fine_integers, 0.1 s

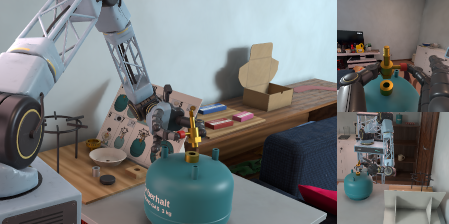R 611 95 1009, -16 -99 0, -99 16 0, 59, tips 0 -40 175, 30 101 174, 0 43 178, -30 102 174. Camera -215 -838 1454, 60 74 -30, 79 -61 7
61069,9528,100926,10901,-12842,10879,5932,0,-3981,17518,3034,10120,17396,0,4281,17770,-3034,10199,17397

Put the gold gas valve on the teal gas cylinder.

61128,9364,101337,12114,-14167,10030,4490,0,-1496,16854,3034,10091,17412,0,393,16671,-3034,10797,16953
